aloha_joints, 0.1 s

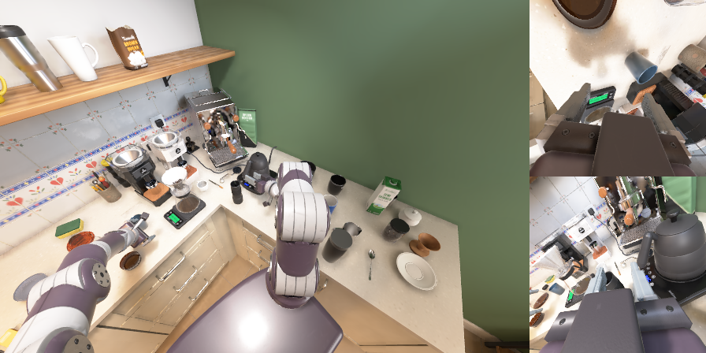R joints 44 19 78 63 -55 -66 35, 518 -398 202, 98 10 -20, 3 -95 -31, 46. L joints -3 34 70 33 63 10 44, 643 124 108, 61 -19 -77, 79 24 57, 94. Torso joints 869. Base. Head -40 46. Camera 4 -53 846, 53 -45 -72, -64 -77 0
[-0.051, 0.587, 1.217, 0.579, 1.096, 0.176, 0.770, 1.00, 0.768, 0.333, 1.360, 1.094, -0.959, -1.157, 0.616, 0.48, 0.869, 0.000, 0.000, 0.000, -0.699, 0.804]

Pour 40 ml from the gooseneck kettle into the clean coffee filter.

[-0.051, 0.586, 1.219, 0.578, 1.096, 0.176, 0.769, 1.00, 0.769, 0.290, 1.392, 1.138, -0.955, -1.182, 0.589, 0.48, 0.869, 0.000, 0.000, 0.000, -0.698, 0.804]
